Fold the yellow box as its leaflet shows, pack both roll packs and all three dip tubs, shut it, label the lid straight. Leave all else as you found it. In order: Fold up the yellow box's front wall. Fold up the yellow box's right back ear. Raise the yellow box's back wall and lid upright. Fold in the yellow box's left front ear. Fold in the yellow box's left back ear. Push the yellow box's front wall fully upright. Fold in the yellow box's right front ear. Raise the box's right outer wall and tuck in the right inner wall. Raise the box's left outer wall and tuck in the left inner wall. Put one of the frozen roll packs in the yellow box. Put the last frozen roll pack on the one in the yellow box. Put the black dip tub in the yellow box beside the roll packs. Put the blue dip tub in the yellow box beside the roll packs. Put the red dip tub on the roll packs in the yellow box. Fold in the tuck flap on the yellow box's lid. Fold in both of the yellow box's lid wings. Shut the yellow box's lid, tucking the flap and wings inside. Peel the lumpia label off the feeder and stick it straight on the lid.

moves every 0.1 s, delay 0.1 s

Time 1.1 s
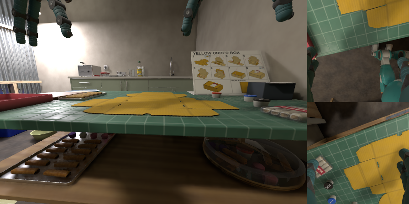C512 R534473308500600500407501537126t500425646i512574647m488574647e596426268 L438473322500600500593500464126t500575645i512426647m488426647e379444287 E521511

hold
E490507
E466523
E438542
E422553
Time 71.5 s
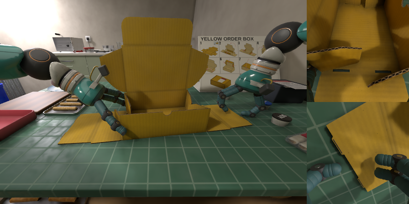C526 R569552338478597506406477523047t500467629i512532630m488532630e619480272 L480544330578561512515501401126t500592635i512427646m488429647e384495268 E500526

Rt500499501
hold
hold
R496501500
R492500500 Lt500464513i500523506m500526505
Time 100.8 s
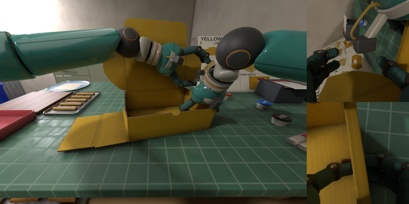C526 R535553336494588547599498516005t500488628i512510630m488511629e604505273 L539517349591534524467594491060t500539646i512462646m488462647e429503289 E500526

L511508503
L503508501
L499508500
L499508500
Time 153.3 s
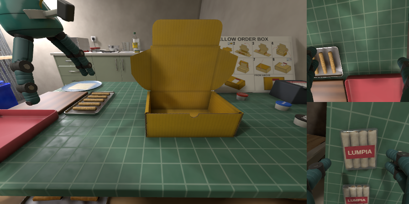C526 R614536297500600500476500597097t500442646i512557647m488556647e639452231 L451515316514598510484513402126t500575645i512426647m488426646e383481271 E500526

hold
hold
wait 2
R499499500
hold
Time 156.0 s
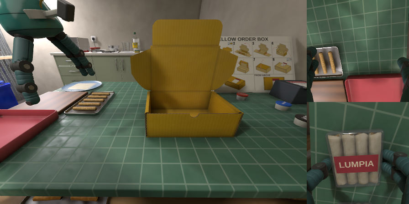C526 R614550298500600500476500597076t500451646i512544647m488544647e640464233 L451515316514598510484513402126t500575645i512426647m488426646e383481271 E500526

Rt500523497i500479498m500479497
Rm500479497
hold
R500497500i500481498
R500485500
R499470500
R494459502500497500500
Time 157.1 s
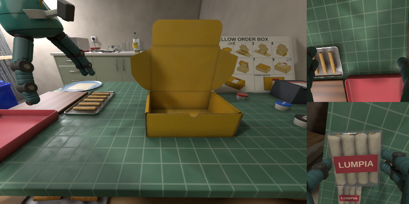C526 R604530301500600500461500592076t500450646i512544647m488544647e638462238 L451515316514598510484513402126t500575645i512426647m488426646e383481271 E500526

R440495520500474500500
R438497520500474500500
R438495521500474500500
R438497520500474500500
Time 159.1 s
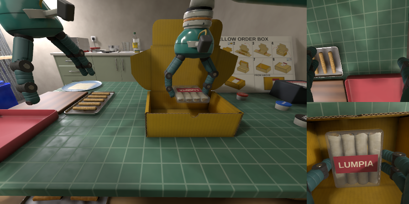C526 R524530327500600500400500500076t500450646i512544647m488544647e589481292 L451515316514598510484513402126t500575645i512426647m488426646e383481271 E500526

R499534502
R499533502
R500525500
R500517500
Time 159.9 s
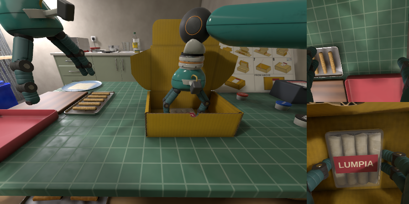C526 R524549328500600500400500499076t500450646i512544647m488544647e588490290 L451515316514598510484513402126t500575645i512426647m488426646e383481271 E500526

Rt500498500i500502500m500502500
Rt500497500i500503500m500503500
R500500500t500496500i500504500m500504500
Rt500495500i500507500m500507500
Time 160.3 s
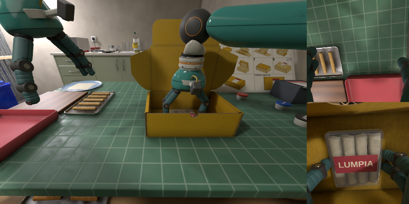C526 R524549328500600500400500499082t500447646i512546647m488546647e588490290 L451515316514598510484513402126t500575645i512426647m488426646e383481271 E500526

Rt500498500
Rt500501500
hold
hold
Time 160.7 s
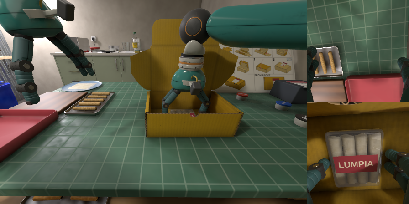C526 R524549328500600500400500500090t500445646i512552647m488552647e588490290 L451515316514598510484513402126t500575645i512426647m488426646e383481271 E500526

hold
R500484500
R500467500
R500452500
R503446499t500497500i500504500m500504500e504470506
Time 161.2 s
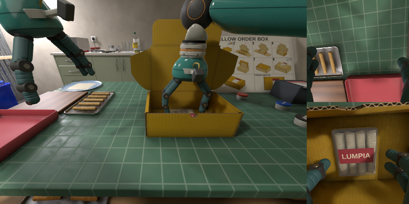C526 R524536328500600501400500499090t500446646i512552647m488552647e589484291 L451515316514598510484513402126t500575645i512426647m488426646e383481271 E500526

R517454497499505500500t500493500i500508500m500508500
R533470493499511500500i500507500m500507500
R550487490500517500500
R560499489500520500500
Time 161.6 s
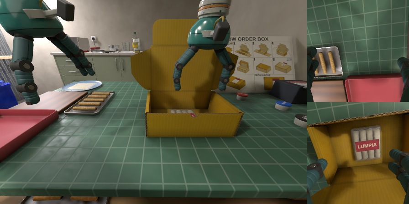C526 R537522325500600501401500515103t500439646i512559647m488559647e601476287 L451515316514598510484513402126t500575645i512426647m488426646e383481271 E500526

R565504488499521500500
R565504487499521500500
R564503487500521500500
R564503488500522500500
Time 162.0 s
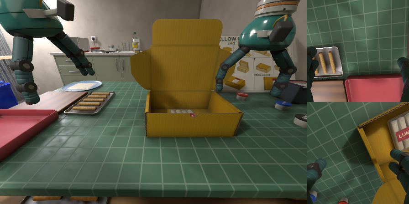C526 R566523320500600500411500546104t500439646i512560647m488560647e622473270 L451515316514598510484513402126t500575645i512426647m488426646e383481271 E500526

R565504488499522500500
R565504487499522500500e527476456
R564503487500521500500
R565503488500521499500
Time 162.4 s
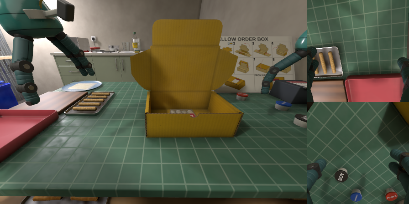C526 R595525314499600500431499573104t500439646i512560647m488560647e634464250 L451515316514598510484513402126t500575645i512426647m488426646e383481271 E500526

R564504488500521500500
R564503488500521500500
R565503488500522500500
R564504488500521500500
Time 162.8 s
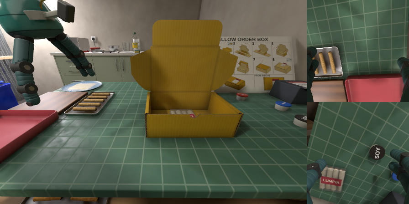C526 R624527309499600500459500591104t500439646i512560647m488560647e638454237 L451516316514598510484513402126t500575645i512426647m488426646e383482271 E500526

R561509488500517499500
R556515489500512499500
R545519491500507499500
R532518494
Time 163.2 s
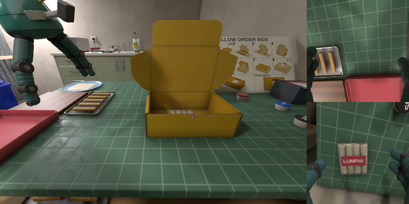C526 R648533304500600500478500598104t500439646i512560647m488560647e638452233 L451516316514598510484513402126t500575645i512426647m488426646e383482271 E500526

R516512496
hold
R500500500
R500500500500500500500
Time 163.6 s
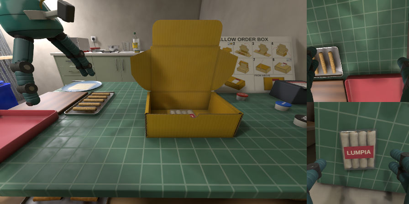C526 R652536303500600500478500598104t500439646i512560647m488560647e639454233 L451516316514598510484513402126t500575645i512426647m488426646e383481271 E500526

hold
R500502501
R501511501
R502522500500501500500
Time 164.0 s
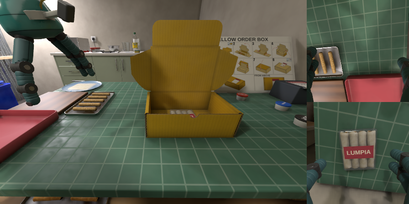C526 R652538303500600500478500598104t500439646i512560647m488560647e639455234 L451516316514598510484513402126t500575645i512426647m488426646e383481271 E500526

R502527500
R501526501e501511506
R501520500
R500512500
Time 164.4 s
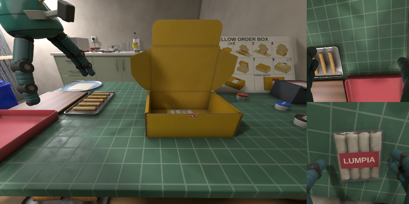C526 R653549303500600500479500598104t500439646i512560647m488560647e639460236 L451515316514598510484512402126t500575645i512426647m488426646e383481271 E500526

R500506500
hold
hold
Rt500505500i500496500m500496500
Rt500513500i500489500m500489500
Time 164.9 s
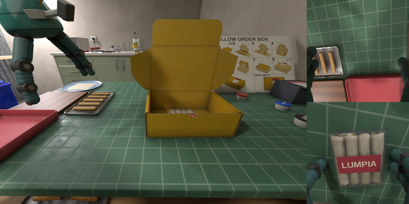C526 R653550303500600500479500598103t500439646i512559647m488559647e639461237 L451515316514598510484513402126t500575645i512426647m488426646e383481271 E500526

Ri500489500m500489500
Ri500489500m500489500
Rt500504500i500488500m500489500
Rt500503500i500489500m500489500
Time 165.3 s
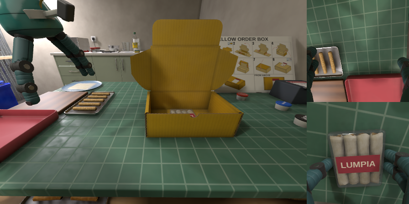C526 R653550303500600500479500598080t500450646i512547647m488547647e639461237 L451515316514598510484513402126t500575645i512426647m488426646e383481271 E500526

Rt500497500i500499500m500499500
Rt500509501i500495500m500495500
Rt500519499i500489499m500489499
Rt500522499i500487499m500487499
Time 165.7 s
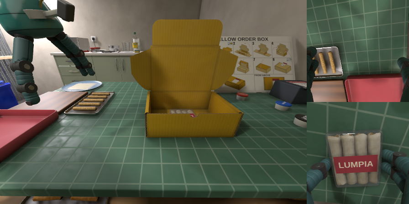C526 R653550303500600500479500598078t500450646i512545647m488545647e639461237 L451515316514598510484513402126t500575645i512426647m488426646e383481271 E500526

Rt500525497i500481498m500481498
Ri500480498m500480498
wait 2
R500484500
R499467500
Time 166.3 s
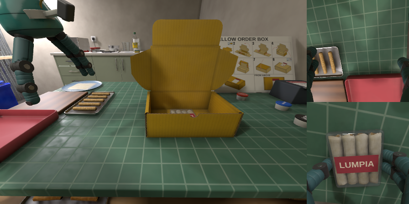C526 R653548303500600500479500598076t500451646i512545647m488545647e639460236 L451515316514598510484512402126t500575645i512426647m488426646e383481271 E500526

R493456501500498500500
R481456503500494500500
R463469507500489500500
R446485510500484500500
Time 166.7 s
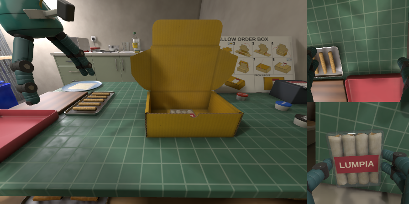C526 R644531305500600501470500595076t500451646i512545647m488545647e638451233 L451515316514598510484513402126t500575645i512426647m488426646e383481271 E500526

R438495512499481500500
R434496513500480500500
R433497513500480501500
R433497513500480501500
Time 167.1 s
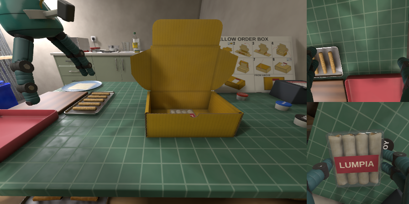C526 R615529310500600500443500582076t500451646i512545647m488545647e637457240 L451515316514598510484513402126t500575645i512426647m488426646e383481271 E500526

R434498513500480500500e490525534
R433498513500479500500e485524539
R433497513499479501500e480524542
R433498512499480501500
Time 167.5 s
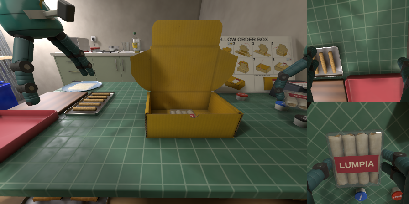C526 R586528316500600500420500560076t500451646i512545647m488545647e631469257 L451516316514598510484512402126t500575645i512426647m488426646e383481271 E500526

R434497513500480500500
R434498513500480500500
R433497513500480500500
R432497512501480500500
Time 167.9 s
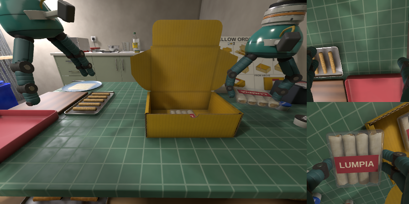C526 R556527322500600499405500532076t500451646i512545647m488545647e614477277 L451516316514598510484513402126t500575645i512426647m488426646e383481271 E500526

R435497513501480501500
R437498512500481501500
R447498510500484500500
R460498507501488500500
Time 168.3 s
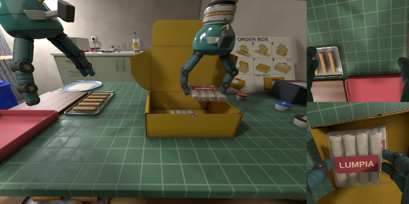C526 R529526327500600500400500505076t500451646i512545647m488545647e593479290 L451516316514598510484513402126t500575645i512426647m488426646e383481271 E500526

R479498504501494501500
R494499501
R500500500500500500500
hold
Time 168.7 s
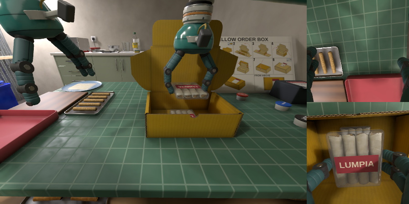C526 R523525328500600500400500499076t500451646i512545647m488545647e588479293 L451516316514598510484513402126t500575645i512426647m488426646e383481271 E500526

R500502500
R501509500
R501519500e502506499
R500529500
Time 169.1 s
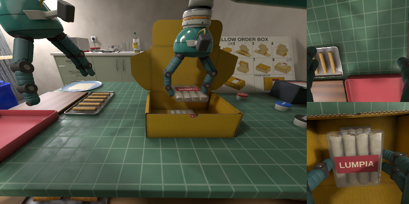C526 R524530328500600500400500499076t500451646i512545647m488545647e589481292 L451515316514598510484513402126t500575645i512426647m488426646e383481271 E500526

R500534501
R500530500
R500523500
R500514500
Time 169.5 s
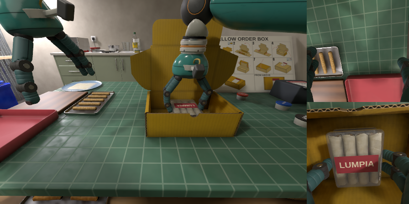C526 R524542328500600500400500499076t500451646i512545647m488545647e588487291 L451515316514598510484513402126t500575645i512426647m488426646e383481271 E500526

R500508500t500518499i500485499m500485499
R500505500t500506500i500495500m500495500
Rt500499500i500501500m500501500
Rt500498500i500502500m500502500
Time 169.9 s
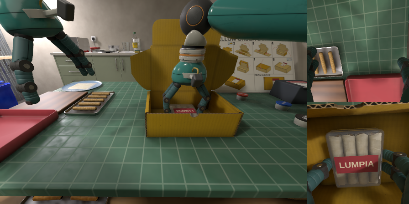C526 R523545328500600500400500499080t500449646i512546647m488546647e588488291 L451515316514598510484513402126t500575645i512426647m488426646e383481271 E500526

Rt500497500i500503500m500503500
Rt500496500i500504500m500504500
Rt500495500i500506500m500506500
Rt500498500
hold
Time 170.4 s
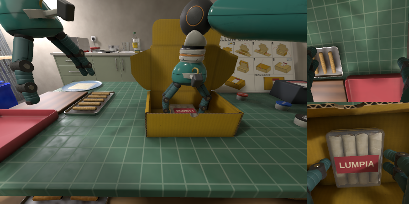C526 R524545328500600500400500499089t500445646i512551647m488551647e588488291 L451515316514598510484513402126t500575645i512426647m488426646e383481271 E500526

hold
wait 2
R500484500
R500467500
R501454499
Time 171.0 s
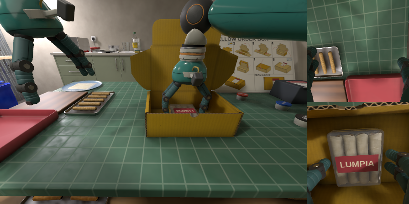C526 R524540328500600500400500499090t500446646i512552647m488553647e589485291 L451515316514598510484513402126t500575645i512426647m488426646e383481271 E500526

R507450499500503500500t500506500i500497500m500497500
R526464499500511500500t500514500i500489500m500489500
R545484498499519500500i500489500m500489500
R558498497499525500500i500489500m500489500e544494476
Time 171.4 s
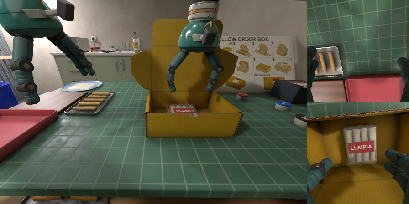C526 R532523327500600501401500511076t500454646i512547647m488547647e597478289 L451515316514598510484513402126t500575645i512426647m488426646e383481271 E500526

R564502497500527500500i500495500m500495500
R565503497500528500500t500502500i500496500m500496500
R565505497499528500500t500498500i500495500m500495500
R565504498500528500500t500505499i500491499m500491499
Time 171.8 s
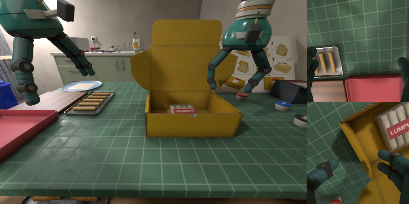C526 R560524326500600500414500550063t500460646i512539647m488540647e617475275 L451515316514598510484513402126t500575645i512426647m488426646e383481271 E500526

R565504497500528500500t500503499i500498499m500498499
R565504497500528500500t500502500i500502500m500502500
R565505497500527500500t500499500
R562510497500522500500e518488472
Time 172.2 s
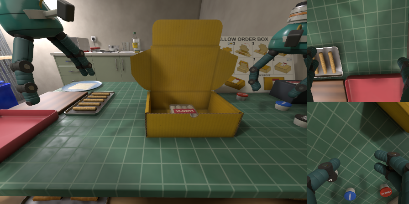C526 R589526325500600500443500582057t500462645i512536646m488536646e629471260 L451515316514598510484513402126t500575645i512426647m488426646e383481271 E500526

R556516497500516500500m500501500e513491478
R545519498500509500500
R531518499
R517512499500500499500
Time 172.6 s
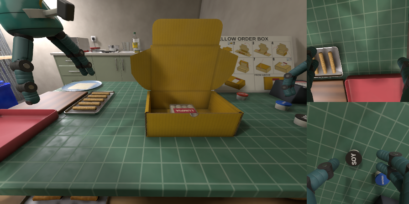C526 R611532324499600500461500592060t500461645i512538647m488538647e633469252 L451515316514598510484513402126t500575645i512426647m488426646e383481271 E500526

hold
hold
hold
R502511500
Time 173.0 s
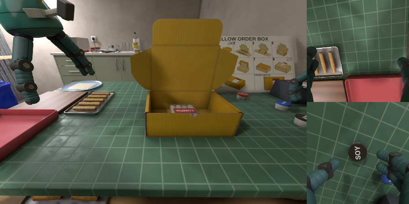C526 R614534324500600500461500592060t500461645i512538647m488538647e633469252 L451515316514598510484513402126t500575645i512426647m488426646e383481271 E500526

R503523500
R503528500
R503527500
R501520500
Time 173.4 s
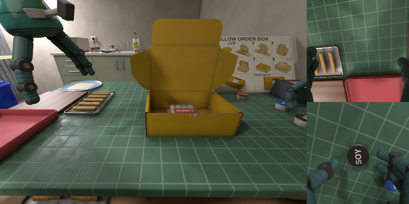C526 R615544324500600500461500592060t500461645i512538647m488538647e633474253 L451515316514598510484513402126t500575645i512426647m488426646e383481271 E500526

R500513500
R500506500
hold
R500500500
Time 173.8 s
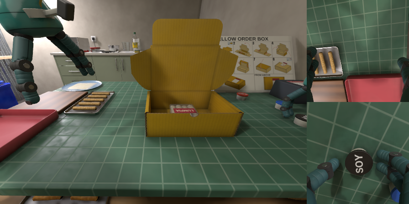C526 R615549324500600500460500592060t500461645i512538647m488538647e633476253 L451515316514598510484513402126t500575645i512426647m488426646e383481271 E500526

Rt500504500i500496500m500496500
Rt500512500i500488500m500488500
Rt500512500i500488500m500488500
Rt500512500i500488500m500488500
Rt500512500i500487500m500488500
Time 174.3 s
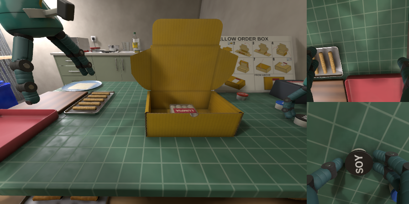C526 R615549324500600500460500592040t500471645i512528647m488528647e633475253 L451515316514598510484513402126t500575645i512426647m488426646e383481271 E500526

Rt500503499i500497499m500498499
Rt500507498i500494498m500496499
Rt500512495i500490496m500492497
Rt500514495i500488496m500490497
